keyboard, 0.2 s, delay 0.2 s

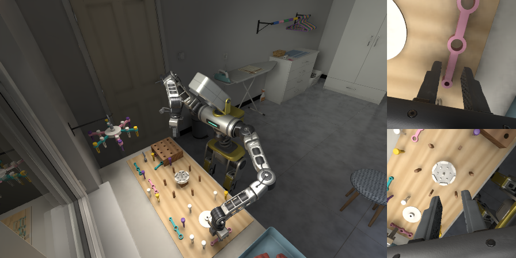R -147 685 902, -10 99 1, 14 0 99, 28. L 69 1058 470, 0 100 1, 55 0 -84, 28. Base. Camera 1113, -3 59 81, 100 6 0

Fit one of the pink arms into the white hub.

R> a27 f46 w19 k2 e17
